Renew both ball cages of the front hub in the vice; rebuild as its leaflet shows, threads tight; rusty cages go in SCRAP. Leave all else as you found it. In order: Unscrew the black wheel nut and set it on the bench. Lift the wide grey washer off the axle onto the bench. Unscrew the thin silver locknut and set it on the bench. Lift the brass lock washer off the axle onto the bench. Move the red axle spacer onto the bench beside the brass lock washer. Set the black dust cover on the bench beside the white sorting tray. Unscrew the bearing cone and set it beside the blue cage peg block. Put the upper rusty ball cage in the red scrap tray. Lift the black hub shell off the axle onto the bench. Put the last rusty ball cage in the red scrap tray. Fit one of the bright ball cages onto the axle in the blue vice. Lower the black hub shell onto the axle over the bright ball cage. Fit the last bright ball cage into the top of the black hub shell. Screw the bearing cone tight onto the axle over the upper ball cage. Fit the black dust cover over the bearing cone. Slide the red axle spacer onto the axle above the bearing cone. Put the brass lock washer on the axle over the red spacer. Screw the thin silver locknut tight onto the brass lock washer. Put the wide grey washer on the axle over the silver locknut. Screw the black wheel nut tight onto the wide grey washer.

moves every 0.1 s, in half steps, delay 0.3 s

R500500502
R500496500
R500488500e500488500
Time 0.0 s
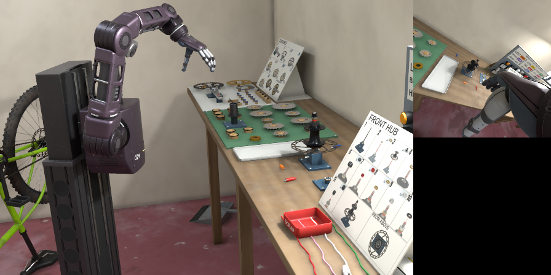C517 R488576689500600500598500478081t513490603i518589604m503590605r489590602l476588586e430541636

R500474502e500472500
R500462502e500458500
R500452502e500454500
R500446500e500456502
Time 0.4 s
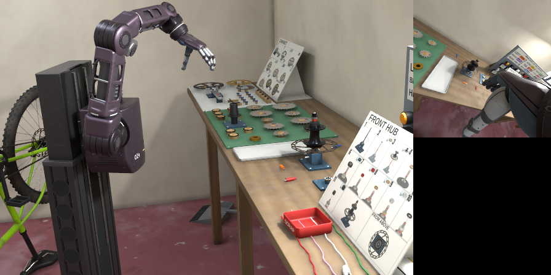C517 R488574689500600500598500478081t513490603i518589604m503590605r489590602l476588586e430540636

R500448502e500458502
R500456502e500458502
R500458502e500458500
R500458500e500456500
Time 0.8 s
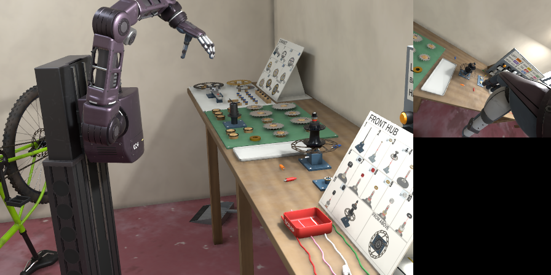C517 R488564689500600500597500478081t513490603i518589604m503590605r489590602l476588586e430531636

R500458500e500456500
R500456502e500456500
R500456502e502456500
R500458502e500456500
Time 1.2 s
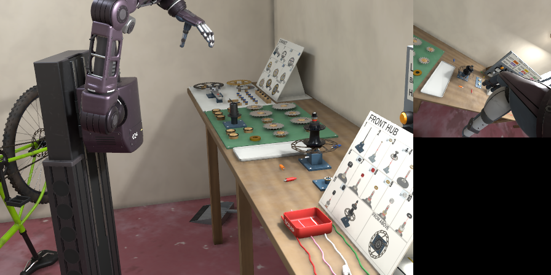C517 R488555689500600500598500478081t513490603i518589604m503590605r489590602l476588586e430522636

R500458502e500456500
R500458502e500456500
R500456502e502456500
R500460500e500456498
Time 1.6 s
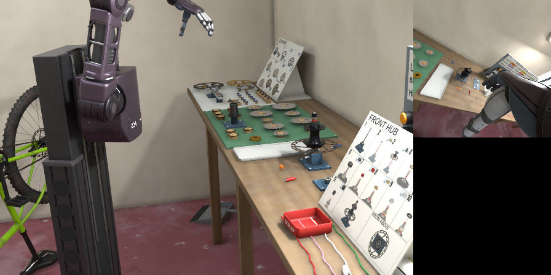C517 R488546689500600500598500478081t513490603i518589604m503590605r489590602l476588586e430513636

R500472500e500460498
R500486502e500476498
hold
hold
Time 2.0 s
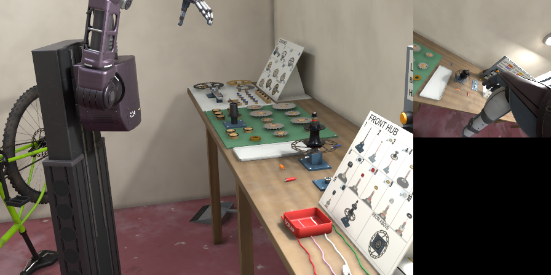C517 R488537689500600500598500478081t513490603i518589604m503590605r489590602l476588586e430504636

hold
hold
B501500502
B507501512
R502500500 B518504527
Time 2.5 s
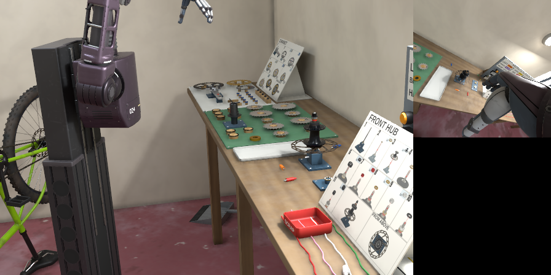C517 R488537689500600500598500478081t513490603i518589604m503590605r489590602l476588586e430501636

B529507544
B537509557
B541510565
B544511569
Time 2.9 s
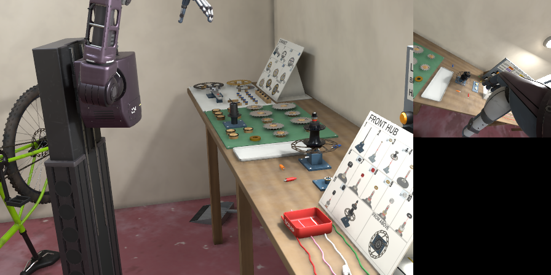C517 R489536692501600500598499481081t513490603i518589604m503590605r489590602l476588586e435501637

B543511567
B538509560
B531507549
B521505533
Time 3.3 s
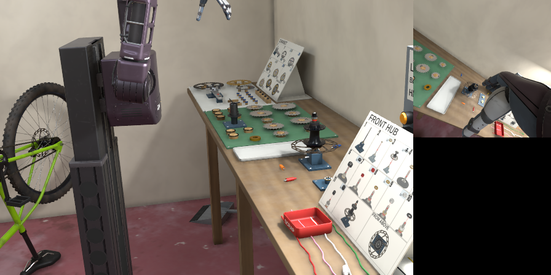C517 R505537708500600500600500500081t513490603i518589604m503590605r489590602l476588586e460501643

B511503516
hold
hold
hold
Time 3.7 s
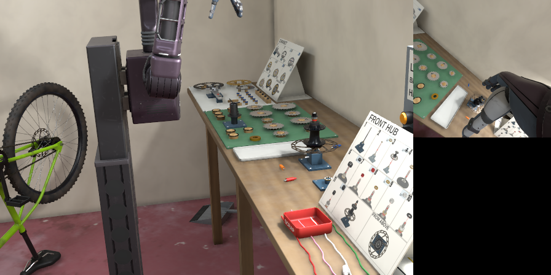C517 R514537723500600500599500514081t513490603i518589604m503590605r489590602l476588586e478501652

hold
hold
hold
hold
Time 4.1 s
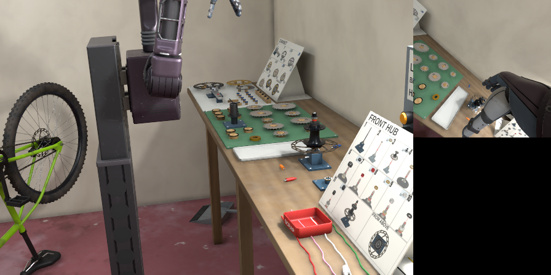C517 R513536723500600500599500515081t513490603i518589604m503590605r489590602l476588586e479501653

E499501
E485514
E458539
E427569
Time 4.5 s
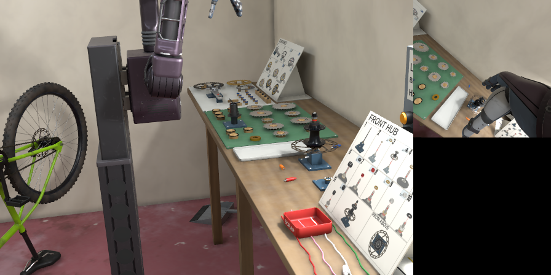C517 R513536724500600500599500515081t513490603i518589604m503590605r489590602l476588586e479501653

E408587
E410586
E434563
hold
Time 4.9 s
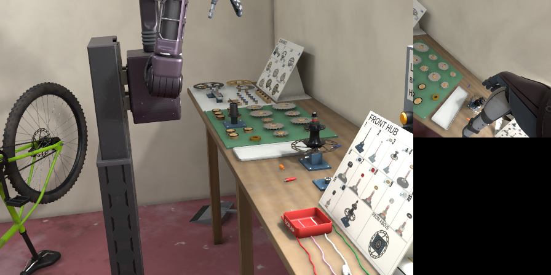C517 R513536724500600500599500515081t513490603i518589604m503590605r489590602l476588586e479501653

hold
hold
hold
hold
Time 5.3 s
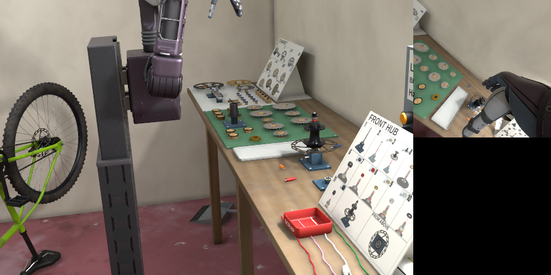C517 R513536724500600500599500515081t513490603i518589604m503590605r489590602l476588586e479501653

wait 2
Rm500498500
Ri498500500m500483498r500489501l500497502
Ri496500500m500460486r500467495l501480506
Ri496500500m501452466r501448473l505453495
Ri497500500m502465461r502456458l506448471
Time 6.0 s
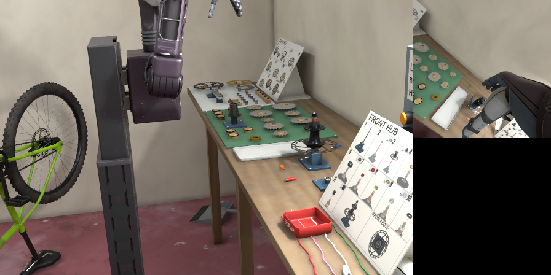C517 R513536724500600500599500515081t513490603i518589604m503588605r489590602l476588586e479501653

Rm502486471r502478459l504466461
Rm501497487r501496477l501490471
Rr501500492l500502488
Rr500500498l500501496
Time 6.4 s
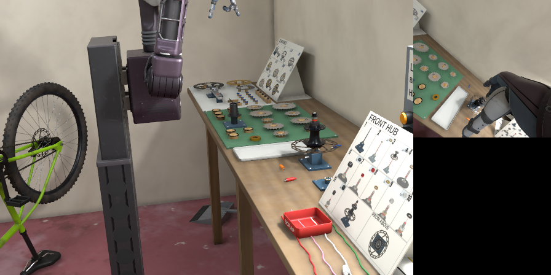C517 R513536724500600500599500515061t513490603i513589604m505538570r491535571l482535573e479501653

R499502503501500502500l500501497
R498504505505502507500
R496510508509502514500
R492516513517504524500l501500499e516504492
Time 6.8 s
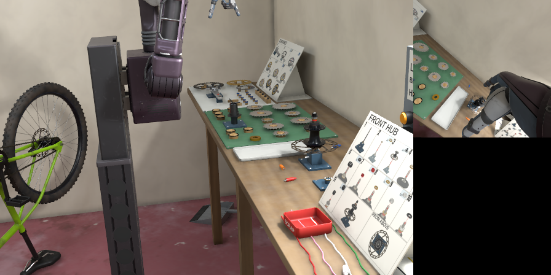C517 R513536724500600500599500515061t513489603i513589604m505536563r492534556l482533552e479501653

R488520519523508534500e522504490
R483520523529512545500e530506489
R480518528534518554500e539510484
R480512533539522563500e546514481
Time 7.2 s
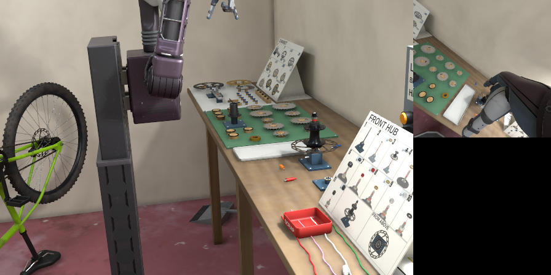C517 R511539726488599509599511513061t513489603i513589604m505536563r492534556l482533550e481502652

R478502535541528573500e552518479
R484490538542536583500e555522476
R492476539544542595500e561526474
R510462539543550604500e564532471
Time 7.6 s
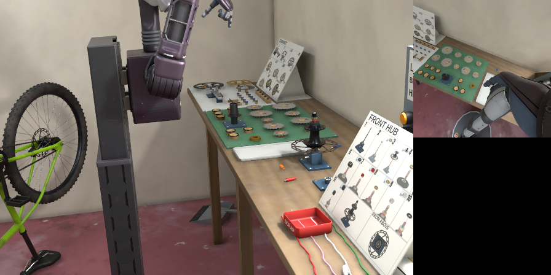C517 R506541732454581536588547508061t513489603i513589604m505536563r492534556l482533550e488504649

R531452534540554613500e566538470
R559448528536560621500e567544468
R590448519531564631500e568548465
R619458507527564637500e566554464
